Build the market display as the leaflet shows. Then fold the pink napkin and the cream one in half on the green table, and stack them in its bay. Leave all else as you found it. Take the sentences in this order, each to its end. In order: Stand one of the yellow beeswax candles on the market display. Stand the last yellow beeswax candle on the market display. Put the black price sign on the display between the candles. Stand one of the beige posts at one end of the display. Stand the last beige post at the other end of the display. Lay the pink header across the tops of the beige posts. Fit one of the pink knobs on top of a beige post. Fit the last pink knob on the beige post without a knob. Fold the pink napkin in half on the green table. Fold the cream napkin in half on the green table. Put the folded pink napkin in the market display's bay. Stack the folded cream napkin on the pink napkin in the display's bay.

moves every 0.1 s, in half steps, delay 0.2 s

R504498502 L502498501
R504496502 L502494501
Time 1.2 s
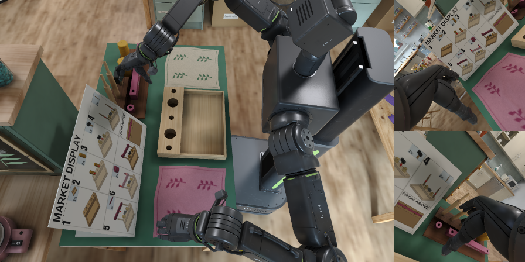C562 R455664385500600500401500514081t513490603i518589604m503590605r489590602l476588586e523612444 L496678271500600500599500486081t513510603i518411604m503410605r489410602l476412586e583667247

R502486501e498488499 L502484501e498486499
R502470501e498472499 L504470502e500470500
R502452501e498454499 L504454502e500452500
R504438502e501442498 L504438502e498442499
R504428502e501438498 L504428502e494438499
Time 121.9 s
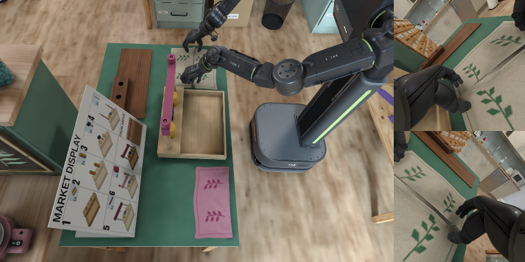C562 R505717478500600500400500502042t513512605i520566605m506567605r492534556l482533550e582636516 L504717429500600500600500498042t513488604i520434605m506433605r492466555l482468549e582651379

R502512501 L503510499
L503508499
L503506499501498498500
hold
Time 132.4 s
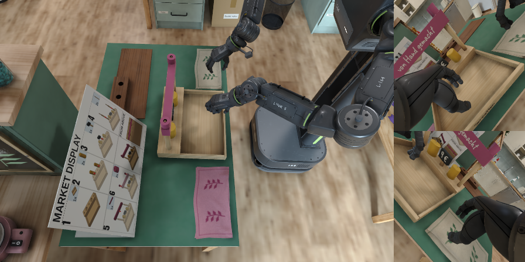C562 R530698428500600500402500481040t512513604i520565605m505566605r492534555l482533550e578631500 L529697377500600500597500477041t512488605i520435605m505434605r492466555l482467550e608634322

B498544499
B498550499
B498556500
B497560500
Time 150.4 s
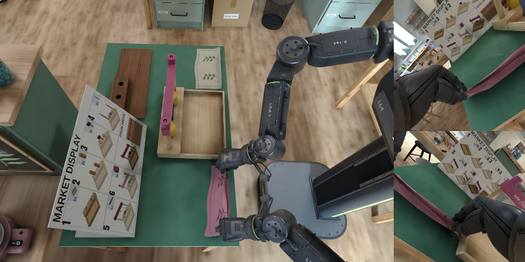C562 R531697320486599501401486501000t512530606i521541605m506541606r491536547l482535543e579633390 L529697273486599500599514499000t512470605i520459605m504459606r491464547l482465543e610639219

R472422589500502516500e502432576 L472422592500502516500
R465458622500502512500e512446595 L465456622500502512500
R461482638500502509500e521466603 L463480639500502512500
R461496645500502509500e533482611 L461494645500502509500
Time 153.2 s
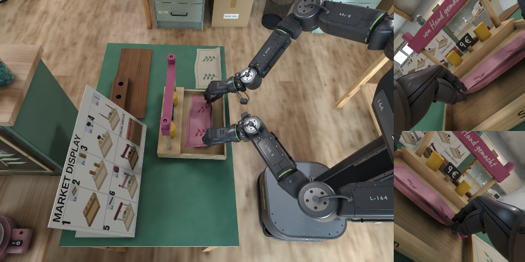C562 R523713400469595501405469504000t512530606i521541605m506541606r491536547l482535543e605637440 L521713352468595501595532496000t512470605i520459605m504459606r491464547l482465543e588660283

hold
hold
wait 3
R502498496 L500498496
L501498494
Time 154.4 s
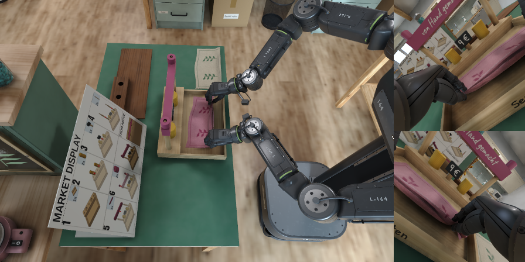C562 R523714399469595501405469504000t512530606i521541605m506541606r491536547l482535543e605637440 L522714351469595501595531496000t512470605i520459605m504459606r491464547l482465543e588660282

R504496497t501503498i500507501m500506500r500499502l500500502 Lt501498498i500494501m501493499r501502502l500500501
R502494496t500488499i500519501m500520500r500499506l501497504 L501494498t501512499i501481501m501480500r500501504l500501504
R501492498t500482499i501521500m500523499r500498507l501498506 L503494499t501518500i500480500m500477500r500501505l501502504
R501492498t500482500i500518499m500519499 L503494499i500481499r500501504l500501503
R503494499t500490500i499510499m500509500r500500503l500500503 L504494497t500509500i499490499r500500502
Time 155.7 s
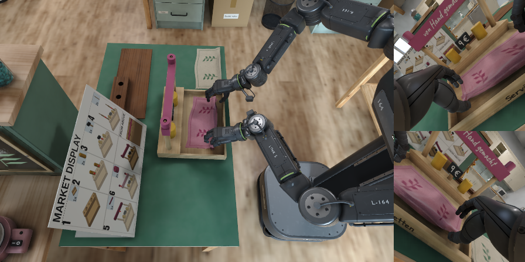C562 R529709399478598501402478504040t513513604i520566605m506566605r491534555l482533550e607631443 L527709351478598501598522496040t513487605i520434605m505434606r492466555l482466549e587659279

R505492498e496486500 Ll500501501
Re493492496 L503496499501500498500
hold
hold
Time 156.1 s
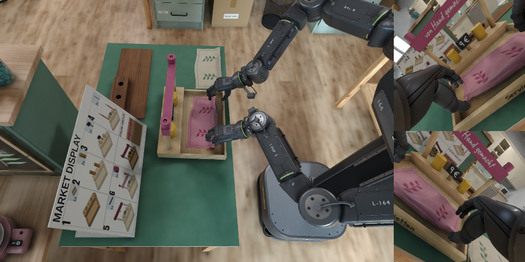C562 R530707399481598500402481504040t513513604i520566605m506566605r491534555l482533550e607629444 L528707351481598500598519496040t513487605i520434605m505434606r492466555l482467550e586657279

hold
R501480498501500494500 L501482498500500496500
R501460498501500487500 L501466498500500488500
R499440502501496478500 L500444496500502479500
R499436502502490471500 L500434491498506474500e473454492
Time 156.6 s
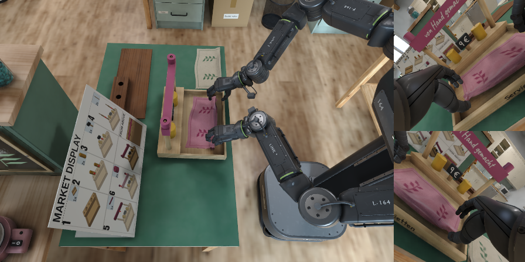C562 R530706399482598501402482504040t513513604i520566605m506566605r491534555l482533550e606627444 L528706351482598501598518496040t513487605i520434605m505434606r492466555l482467550e585656279

R498452504503478474500 L501446489497516476500e470444479
R498472504502468480500 L502468488499526481500
R500490504501468487500 L502490488499528486500
R500498504499472493500 L502500488500526491500
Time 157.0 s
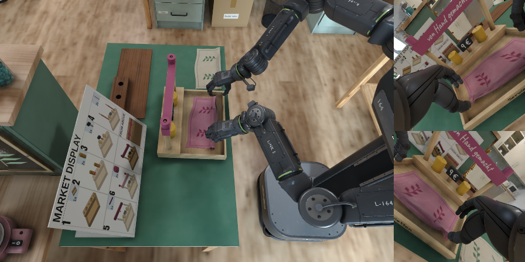C562 R530698400495600501400495497040t513513604i520566605m506566605r491534555l482533550e605619444 L528698351494600500599506492040t513487605i520434605m505434606r492466555l482467550e581649276

R501500503500482496500 L503502490499520493500
R502502501499488497500 L504502493
hold
L502500496
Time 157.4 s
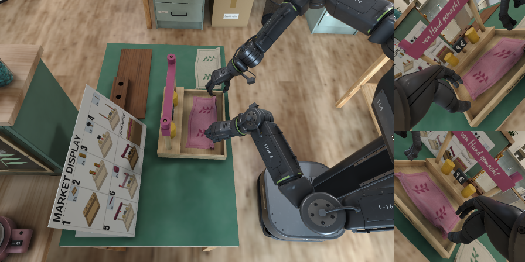C562 R529698400500600500401500483040t513513604i520566605m506566605r491534555l482533550e605616444 L528698349499600500598501479040t513487605i520434605m505434606r492466555l482467550e581648273

hold
hold
hold
B500498500
B500491500
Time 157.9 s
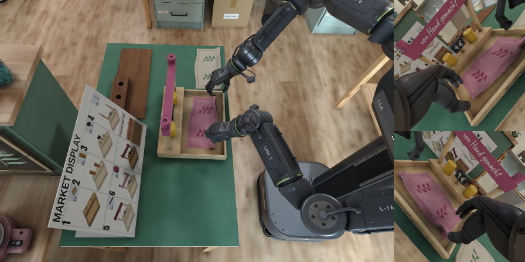C562 R529698400500600500402500481040t513513604i520566605m506566605r491534555l482533550e605616444 L528698349500600500597500477040t513487605i520434605m505434606r492466555l482467550e581648273

B500480500
B500469500
R503500506500500500500 B500459499
B500451499
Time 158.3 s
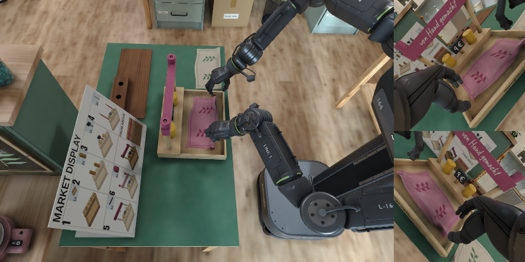C562 R530697404500600500402500481040t513513604i520566605m506566605r491534555l482533550e605616451 L528698353500600501597500477040t513487605i520434605m505434606r492466555l482467550e581648280

B500444499
B500439499
B500436499
R502500501 B501435499
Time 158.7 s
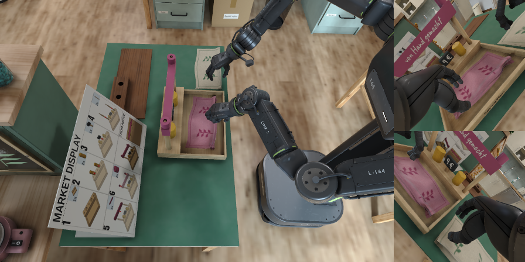C562 R531698426500600500402500482040t513513604i520566605m506566605r491534555l482533550e606616473 L529698375500600500597500477040t513487605i520434605m505434606r492466555l482467550e582648302

B501436499
B500438499
B500442499
R503496495 B500449499
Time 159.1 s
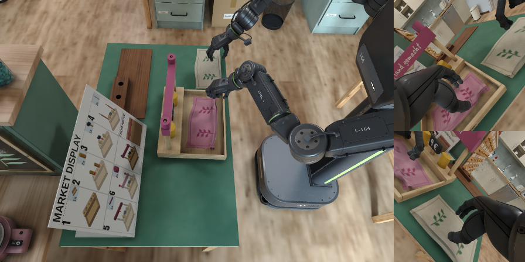C562 R531698454500600500402500482040t513513604i520566605m506566605r491534555l482533550e607616500 L530698402500600500597500477040t513487605i520434605m505434606r492466555l482467550e582648329

B500457499
B500466500
B500476500
B500487500
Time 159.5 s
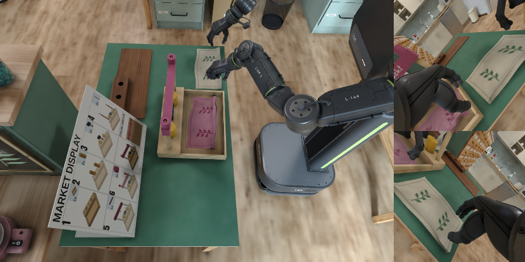C562 R532698474500600500402500482040t513513604i520566605m506566605r491534555l482533550e608616518 L531698423500600500597500476040t513487605i520434605m505434606r492466555l482467550e583648347

hold
hold
hold
hold
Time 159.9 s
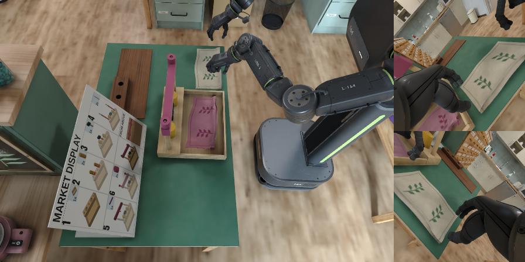C562 R533698479500600500402500482040t513513604i520566605m506566605r491534555l482533550e608616521 L531698427500600500597500476040t513487605i520434605m505434606r492466555l482467550e583648350

hold
hold
hold
hold
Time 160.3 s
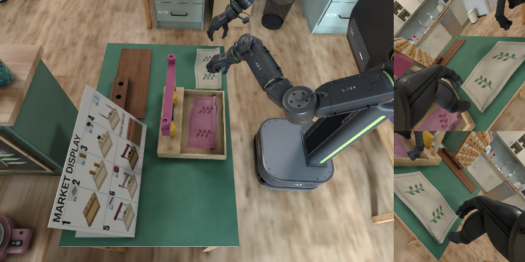C562 R533698479500600500402500482040t513513604i520566605m506566605r491534555l482533550e608616521 L531698427500600500597500476040t513487605i520434605m505434606r492466555l482467550e583648351

R504508497500504500500t500502500i500498500m500498500 L505508498500496500500t500498500i500502500m500502500
R506522497500510500500t500505500 L508520502500490500500t500495499m500503499
R509544496500518500500t500502500 L512542507500480500500t500498500m500502500
R512564495499526502500 L514560508500472500500t500496500i500502500m500502500
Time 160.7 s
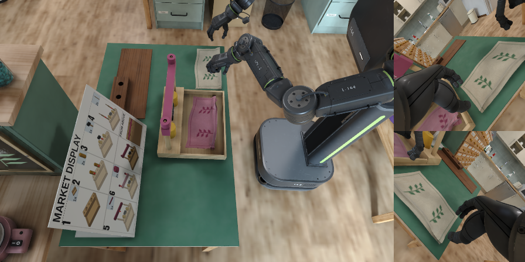C562 R533698478500600500401500483038t513514604i520565605m506565605r491534555l482533550e608617521 L531698427500600500597500477039t513486605i520435605m505435606r492466555l482467550e583648351

R513578493499528502500 L517576507500468500500t500501500i500501500m501500500
R513586493501526503500 L517584507500468500500t500501500
R510576494 L513578505i500499500m500499500
R506562497502510501500 L510566503501486503500
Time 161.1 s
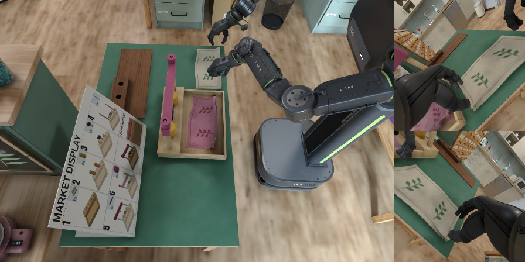C562 R534708478500600500400500495036t513515604i520564605m506564605r491534555l482533550e607625520 L533707428501600500600499491034t513483604i520437605m505437605r492466555l482467550e586654357

R504544497e487526482 L505550498
R503530499500502500500 L503534499
R504518497
L501508498500500500500
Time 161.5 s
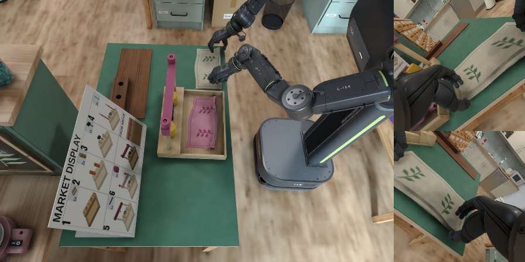C562 R535718478500600500400500501036t513515604i520564605m506564605r491534555l482533550e606631517 L534718429500600500600500499036t513485604i520436605m505436605r492466555l482467550e589658360

hold
hold
hold
R498504499t500504500i500495500m500495500 L499504497t500495500i500505500m500504500
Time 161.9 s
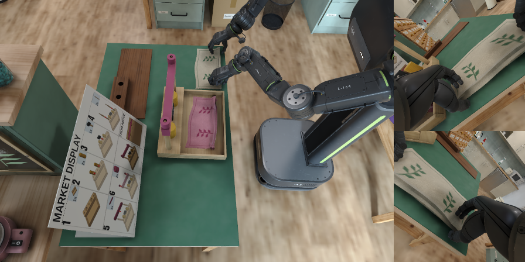C562 R535719478499600500400499501036t513515604i520564605m506563605r491534555l482533550e605631517 L534719429499600500600501499036t513485604i520436605m505436605r492466555l482467550e589659361

R496504498 L496504498
R494504499t500504500 L495504497m500504500
R496504500t500504500i500495500m500495500 L495504497t500496500i500505500m500504500
R496504500t500505500i500495500 L495504497t500496500m500504500
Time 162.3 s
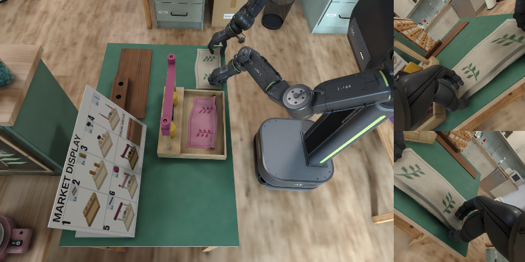C562 R534719478499600500400499502029t513518605i520560605m506559605r491534555l482533550e605631516 L534719429499600500600501499029t513481604i520440605m505440605r492466555l482467550e589659361

R494504499m500496500 L492504498t500496500i500504500m500504500
R494506499t500505500i500495500m500496500 L492504498t500496500i500505500m500504500
R494506499t500505500i500495500m500496500 L492504498t500495500m500504501
R494506499t500506499m500496500 L492504498i500504500m500504501
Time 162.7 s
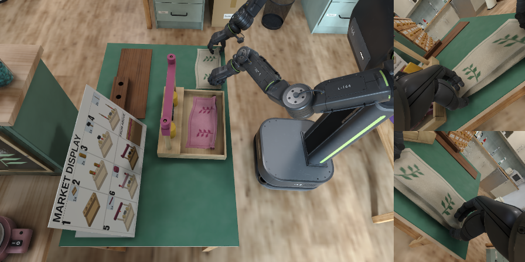C562 R533719478500600500400500501022t513520605i520555605m506555605r491534555l482533550e604631516 L533719429500600500600500499023t513479605i520444605m505445605r492466555l482467550e589658362

R491506500t500508499i500495500m500496500 L492506498t500495500i500505500m500504500
R491506500t500508499i500495500m500496500 L492506498t500495500i500505500m500505500
R491504500i500496500m500496500 L492506498t500494499i500505500m500505500
R493504501t500505500i500496500m500496500 L492506498t500492499i500505500m500505500
